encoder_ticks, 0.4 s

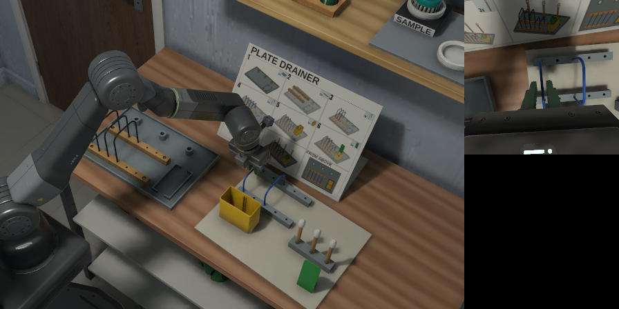R joints 30 51 66 4 49 -28, 602 -367 87, 23 -7 -97, -8 -100 5, 17. Torso joints 482. Base. Camera -339 -870 1429, 54 33 -77, 56 -83 4
2384,2631,2802,2099,2602,1728,17,482,0,0,2048

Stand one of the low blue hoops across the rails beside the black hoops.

2384,2629,2801,2099,2605,1729,0,482,0,0,2048
